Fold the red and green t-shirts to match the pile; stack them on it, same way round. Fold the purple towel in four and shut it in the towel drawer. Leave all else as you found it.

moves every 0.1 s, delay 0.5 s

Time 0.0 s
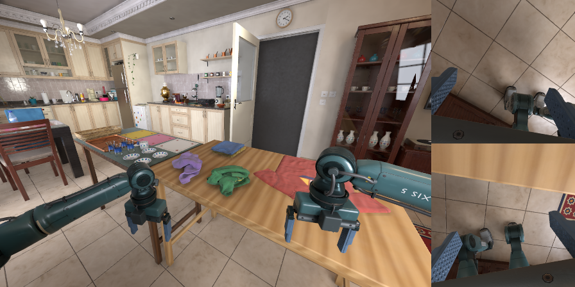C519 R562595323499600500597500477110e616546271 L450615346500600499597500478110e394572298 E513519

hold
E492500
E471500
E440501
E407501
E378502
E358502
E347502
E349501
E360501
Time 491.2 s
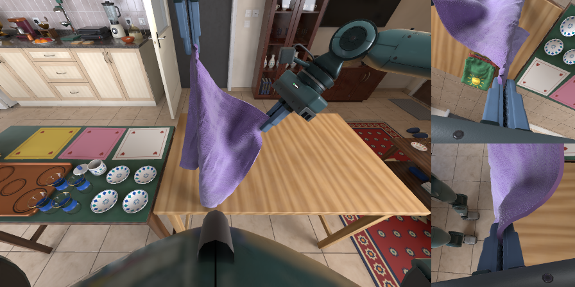C545 R530566326443582493478493597003e618523280 L490524328499596528403506477003e423492290 E500545

R501487504503504492500e491482501 L491504504500485496500
R500486505502504491500 L490504503499484496500
R500486505502503491500 L490504503499484495500
R501486505502503491500 L491504503500485495500
R501486504503503491500 L491505503500485496500e493499496
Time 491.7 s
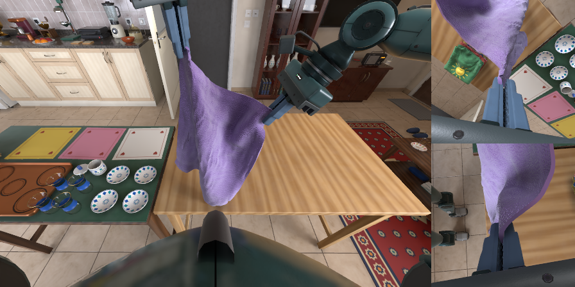C545 R532561328451587507492487599003e618517278 L485526330500596527415514449003e418492288 E500545

R501486504503503491500 L491505503499485496500
R500486504502503491500 L491504503499484496500
R500485505502503490500 L491504503500484496500
R501485505502503490500 L491504504500485496500
R501485505502503491500 L490504503500485496500
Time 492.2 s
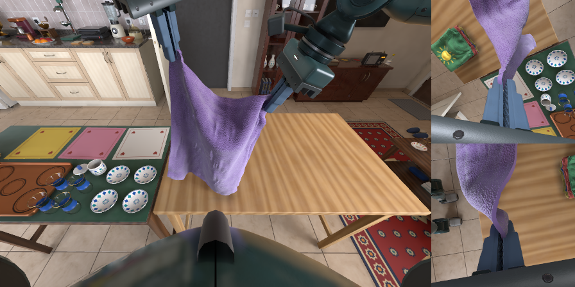C545 R532554331467593514495484599003e611508279 L480528332500597526434519427003e414493287 E500545

R501486505502503491500 L491505503499485496500
R501486505503503491500e483483500 L491505503499485496500e494500496
R501485504503503491500e483483499 L491504503499485496500e494499495
R500485504502503491500e483485500 L491504503500485496500
R501486504502503491500e482487501 L491504503500485496500
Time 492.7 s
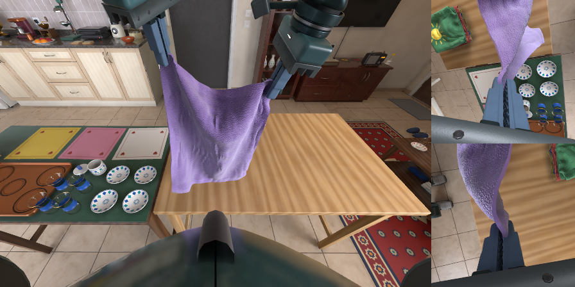C545 R532546333484597518497481598003e603500281 L475531333500597525459523412003e410494286 E500545

R501485505503503491500 L490505503500484496500
R501486504503503492500 L491504503499485496500
R500491502502502495500 L495502502500491497500
R500497501 L499501501500497499500
hold
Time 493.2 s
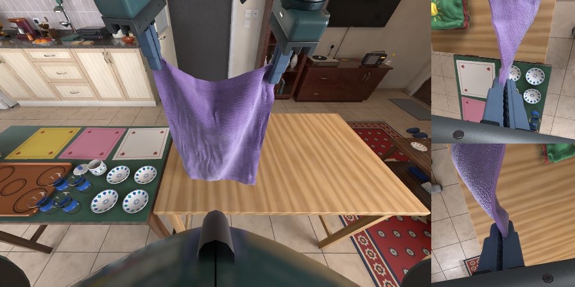C545 R533538335502597522498478597003e594492282 L470533335500597524486524404003e407495284 E500545

hold
hold
hold
hold
hold
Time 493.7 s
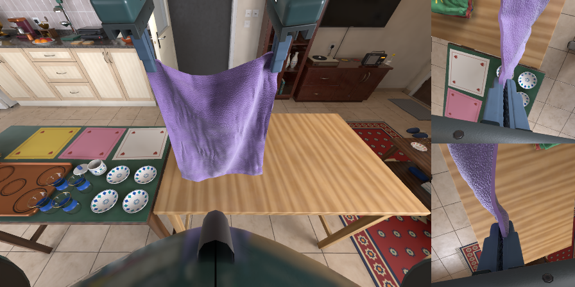C545 R533534337510596525499475597003e590489282 L468535336500597524501524403003e405495283 E500545

hold
hold
hold
hold
hold
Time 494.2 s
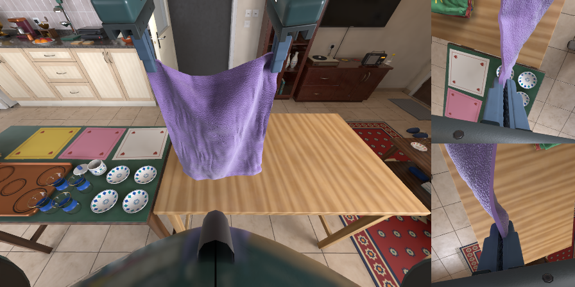C545 R533534337510596525499475597003e590489282 L468535336500597524500524403003e405495284 E500545

hold
hold
R503500500 L497500500
R506500500 L494500500
R507500500499501499500 L493500500
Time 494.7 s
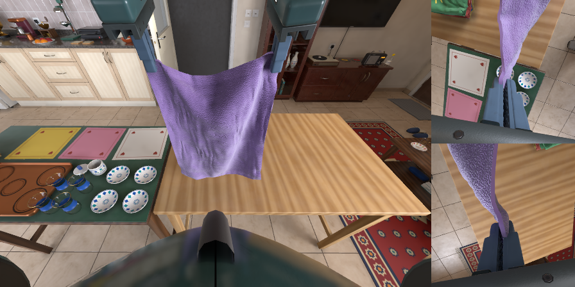C545 R533534337510596525499475597003e590489282 L468535336500597524500524403003e405495284 E500545

R507500500 L494500500
hold
L499500500500499500500
hold
hold
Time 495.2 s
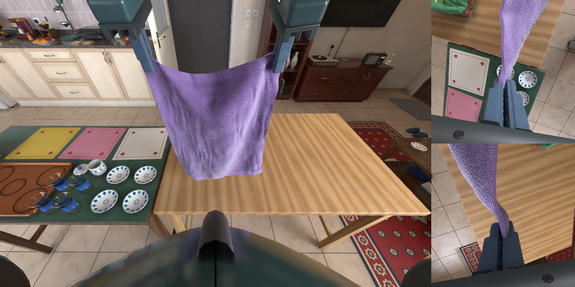C545 R534535337510596524499476597003e591489281 L467535336500597524500524403003e404496283 E500545

hold
R500500500
B500499500
B500496500
B499492500
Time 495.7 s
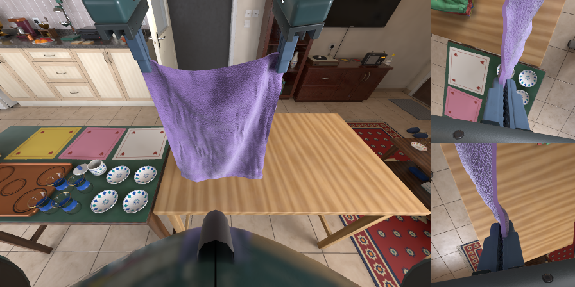C545 R536535337511597524499476597003e592490281 L465535336500597524501524403003e403496283 E500545

B499488500
B499485500
B498482499
B498479499
B498476499
